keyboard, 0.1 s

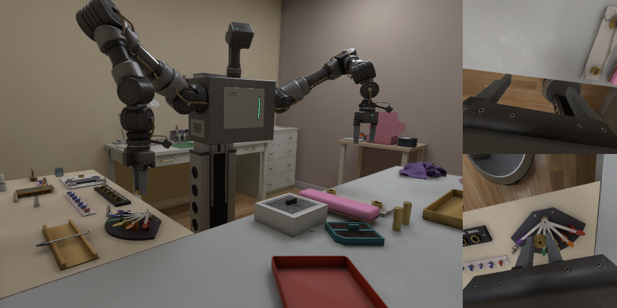R -268 263 831, 0 100 0, 67 0 -74, 23. L 572 154 1230, 0 100 0, -82 0 -58, 110. Base. Camera 365, 0 18 98, 100 -2 0

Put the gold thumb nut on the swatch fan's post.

R> d6 f8 s1 q1 x23
